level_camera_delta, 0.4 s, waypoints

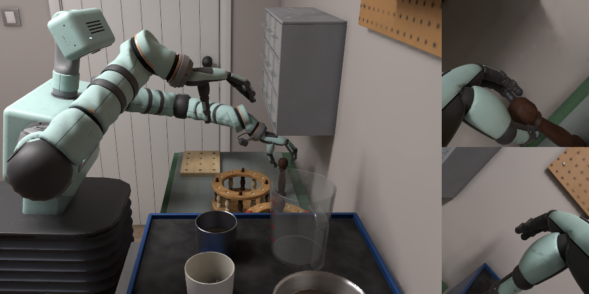R 16 266 835, 43 90 8, 89 -43 17, 81, tips 13 -10 103, 18 89 104, 3 90 105. L 202 577 1238, 30 95 -3, -95 30 9, 44, tips 13 -11 105, 20 -67 105, 6 -67 106. Base. Camera 710, 0 39 92, 100 0 0

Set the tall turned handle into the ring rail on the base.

Rt500500500i500500500m500500500 L500500500500500500485t500492500i500508500m500509500 B500500500
